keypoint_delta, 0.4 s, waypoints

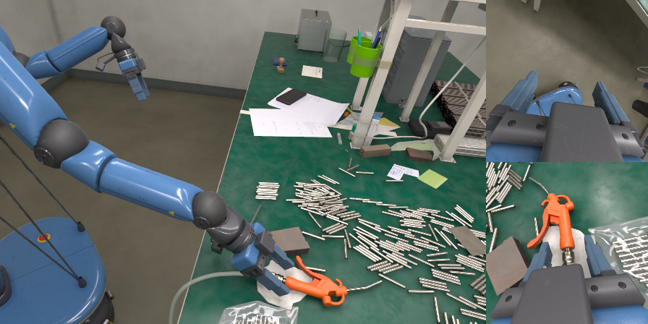R 130 607 400, 74 63 -21, -27 0 -96, 56. L -308 518 1023, 38 89 -24, 14 -31 -94, 94. Camera 641, 4 61 79, 100 -7 0

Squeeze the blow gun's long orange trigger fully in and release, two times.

R514511496 L500500500
